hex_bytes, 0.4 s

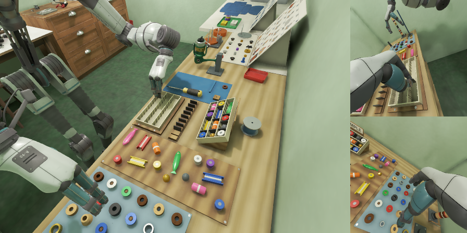R -245 411 162, 0 100 0, 89 0 -45, 119, tips 21 -14 152, 30 130 154, 6 130 155. L -100 524 656, -7 99 -14, 20 15 97, 0, tips 22 -49 152, 25 -66 155, 9 -56 79. Base. Camera 582, -2 73 69, 100 3 0

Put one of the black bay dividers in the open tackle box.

8008008008008008000008008008008008008008008008007F87F38427DD7C87EBFFF800800800800800800800800800800800800
